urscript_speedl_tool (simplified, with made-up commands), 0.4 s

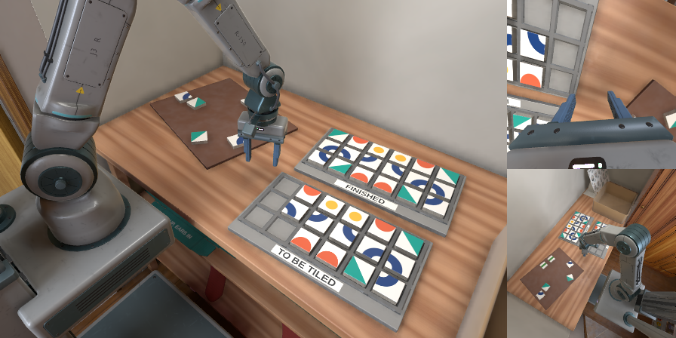R 20 562 659, 0 100 -1, -96 0 26, 60. Base. Camera 1456, 0 67 74, 100 0 0

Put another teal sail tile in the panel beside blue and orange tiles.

speedl(in_tool([-0.159, 0.162, -0.003, 0.00, 0.01, -0.52]), a=5)
rq_move(116)
set_base([0.000, 0.000, 0.000])
